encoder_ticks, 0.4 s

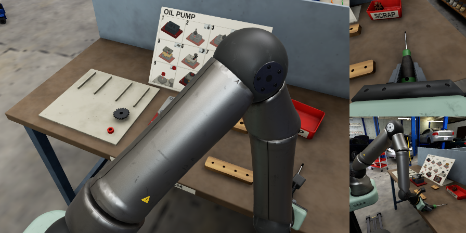R joints 31 46 -19 130 136 53 18, 442 -310 19, 73 -15 -67, -20 -98 0, 33. Torso joints 586. Camera -47 -217 741, 64 31 -70, 43 -90 -1
2402,2574,1827,3529,3592,2647,2254,33,586

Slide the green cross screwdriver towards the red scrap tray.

2369,2559,1832,3529,3671,2607,2269,0,586
